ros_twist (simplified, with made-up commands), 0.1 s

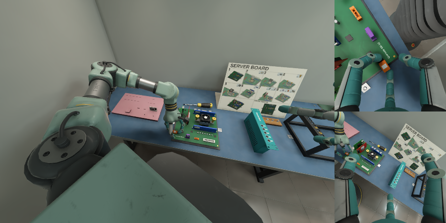R 456 -131 372, 60 54 -60, 60 -79 -11, 142, tips 0 -82 147, 71 41 147, -71 41 147. L 368 218 33, -23 -33 -92, -88 -34 34, 44, tips 0 31 147, 25 -15 147, -25 -15 147. Base. Head 38 48. Camera 88 49 579, 52 41 -75, 61 -79 0

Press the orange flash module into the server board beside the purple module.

right_twist: {linear: {x: 0.000, y: 0.000, z: 0.000}, angular: {x: 0.00, y: 0.00, z: 0.00}}
right_gripper: {position: 0.142}
right_thumb: {thumb_x: 0.000, thumb_y: 0.000, thumb_z: 0.000}
right_index: {index_x: 0.000, index_y: 0.000, index_z: 0.000}
right_middle: {middle_x: 0.000, middle_y: 0.000, middle_z: 0.000}
left_twist: {linear: {x: -0.002, y: 0.001, z: 0.022}, angular: {x: 0.00, y: 0.00, z: 0.00}}
left_gripper: {position: 0.045}
left_thumb: {thumb_x: 0.000, thumb_y: 0.000, thumb_z: 0.000}
left_index: {index_x: 0.000, index_y: 0.000, index_z: 0.000}
left_middle: {middle_x: 0.000, middle_y: 0.000, middle_z: 0.000}
cmd_vel: {linear: {x: 0.000, y: 0.000}, angular: {z: 0.00}}
head: {pan: 0.00, tilt: 0.00}
